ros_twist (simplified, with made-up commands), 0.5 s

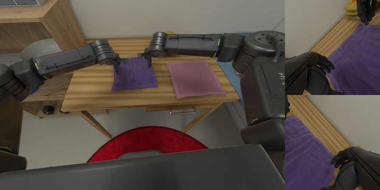R 612 -88 837, 5 1 -100, 99 11 5, 55, tips 13 6 104, 18 73 105, 3 73 105, -11 73 102, -23 75 91. L 582 82 837, 4 0 -100, -100 6 -4, 55, tips 13 -5 105, 18 -73 105, 3 -73 105, -11 -74 102, -23 -72 93. Base. Head -6 57. Camera 124 -7 1264, 54 -5 -84, -10 -100 0

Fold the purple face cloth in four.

right_twist: {linear: {x: -0.020, y: -0.007, z: -0.023}, angular: {x: 0.00, y: 0.03, z: -0.10}}
right_gripper: {position: 0.055}
right_thumb: {thumb_x: 0.000, thumb_y: 0.000, thumb_z: 0.000}
right_index: {index_x: 0.000, index_y: 0.000, index_z: 0.000}
right_middle: {middle_x: 0.000, middle_y: 0.000, middle_z: 0.000}
right_ring: {ring_x: 0.000, ring_y: 0.000, ring_z: 0.000}
right_little: {little_x: 0.000, little_y: 0.000, little_z: 0.000}
left_twist: {linear: {x: 0.021, y: 0.002, z: -0.023}, angular: {x: 0.00, y: 0.03, z: 0.12}}
left_gripper: {position: 0.055}
left_thumb: {thumb_x: 0.000, thumb_y: 0.000, thumb_z: 0.000}
left_index: {index_x: 0.000, index_y: 0.000, index_z: 0.000}
left_middle: {middle_x: 0.000, middle_y: 0.000, middle_z: 0.000}
left_ring: {ring_x: 0.000, ring_y: 0.000, ring_z: 0.000}
left_little: {little_x: 0.000, little_y: 0.000, little_z: 0.000}
cmd_vel: {linear: {x: 0.000, y: 0.000}, angular: {z: 0.000}}
head: {pan: 0.00, tilt: 0.00}
